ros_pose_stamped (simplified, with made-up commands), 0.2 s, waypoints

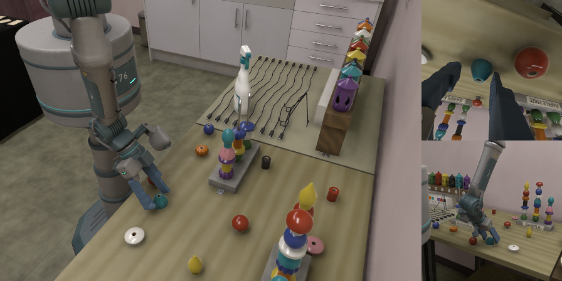R 414 -183 31, 57 7 -82, -6 100 4, 59. Base. Camera 829 -688 731, -36 69 -62, 89 46 0
pose: {position: {x: 0.4137, y: -0.1829, z: 0.0313}, orientation: {x: -0.021, y: 0.953, z: 0.028, w: 0.301}}
gripper: {position: 0.0588}
base: {forward: 0.0000, left: 0.0000, turn_left: 0.000}

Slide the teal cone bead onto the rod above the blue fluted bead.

pose: {position: {x: 0.4218, y: -0.1845, z: 0.0199}, orientation: {x: -0.020, y: 0.953, z: 0.027, w: 0.302}}
base: {forward: 0.0000, left: 0.0001, turn_left: 0.000}
